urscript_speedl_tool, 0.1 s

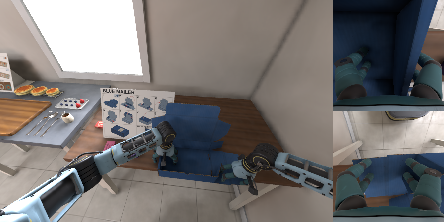R 298 608 221, -12 99 6, -99 -13 10, 70, tips 19 -43 131, 19 43 131, -19 43 131, -19 -43 131. L -7 622 318, -2 100 1, -99 -2 12, 83, tips 19 50 131, 19 -50 131, -19 -49 131, -19 50 131. Base. Head 4 42. Camera 1420, 0 67 74, 100 0 0

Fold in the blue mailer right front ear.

speedl(in_tool([-0.077, 0.120, 0.011, 0.16, 0.08, 0.04]), a=5) # right
rq_move(95) # right
set_thumb([0.000, 0.000, 0.000]) # right
set_index([0.000, 0.000, 0.000]) # right
set_middle([0.000, 0.000, 0.000]) # right
set_ring([0.000, 0.000, 0.000]) # right
speedl(in_tool([0.000, 0.000, 0.000, 0.00, 0.00, 0.00]), a=5) # left
rq_move(60) # left
set_thumb([0.000, 0.000, 0.000]) # left
set_index([0.000, 0.000, 0.000]) # left
set_middle([0.000, 0.000, 0.000]) # left
set_ring([0.000, 0.000, 0.000]) # left
set_base([0.000, 0.000, 0.00])
set_head([0.00, 0.00])
